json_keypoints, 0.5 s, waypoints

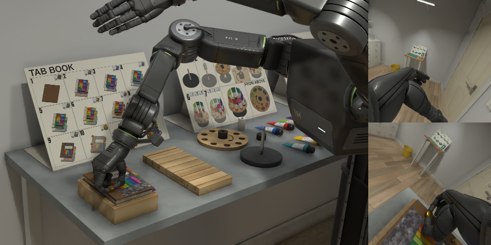R 613 -45 60, -1 0 -100, 90 44 -1, 4, tips 14 27 90, 16 51 91, 5 36 61, -8 34 54, -18 33 49. L 628 48 490, 66 -54 -53, -63 -77 0, 81, tips 13 10 103, 18 -89 104, 3 -90 105, -11 -90 102, -24 -88 86. Base. Camera 791 1031 643, -29 -89 -35, -95 30 4
{"right": {"points": [614.8, -44.9, 179.8, 602.6, -50.2, 59.9, 624.2, -39.6, 59.6], "thumb": [14.3, 26.7, 89.5], "index": [15.8, 50.6, 91.1], "middle": [5.3, 36.4, 60.8], "ring": [-8.0, 33.5, 54.1], "little": [-18.2, 33.2, 48.9]}, "left": {"points": [549.2, 112.4, 553.6, 595.9, 8.9, 490.0, 659.7, 86.7, 489.9], "thumb": [12.7, 10.3, 103.3], "index": [17.7, -89.0, 104.3], "middle": [3.3, -89.5, 105.3], "ring": [-10.5, -90.1, 102.1], "little": [-23.6, -87.9, 85.7]}, "base": [0.0, 0.0, 0.000]}

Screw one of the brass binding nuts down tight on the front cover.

{"right": {"points": [611.6, -44.4, 179.8, 602.4, -40.1, 59.8, 620.6, -48.5, 59.8], "thumb": [17.7, 47.0, 78.6], "index": [19.2, 32.2, 78.7], "middle": [5.3, 36.4, 54.9], "ring": [-8.0, 33.6, 49.8], "little": [-17.5, 34.0, 44.9]}, "left": {"points": [548.7, 112.6, 553.7, 595.5, 9.2, 490.2, 659.3, 86.9, 490.2]}, "base": [0.0, -0.1, 0.000]}
